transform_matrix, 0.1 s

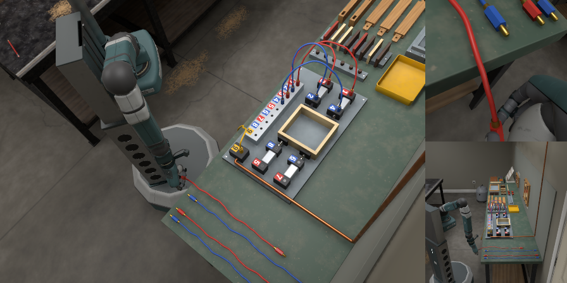R 123 -384 761, 34 26 -90, -42 -82 -40, 2, tips 18 34 106, 18 58 108, 6 44 64. Base. Camera 327 -1014 2100, -3 50 -87, 96 -22 -16
matrix: 0.843 -0.415 0.341 0.123 -0.510 -0.818 0.265 -0.384 0.169 -0.397 -0.902 0.761; gripper: 0.002; thumb: 0.018 0.034 0.106; index: 0.018 0.058 0.108; middle: 0.006 0.044 0.064
base: 0.000 0.000 0.000

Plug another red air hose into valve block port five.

matrix: 0.855 -0.396 0.335 0.129 -0.489 -0.832 0.263 -0.392 0.175 -0.388 -0.905 0.794; gripper: 0.000; thumb: 0.021 0.056 0.093; index: 0.023 0.037 0.093; middle: 0.006 0.044 0.063
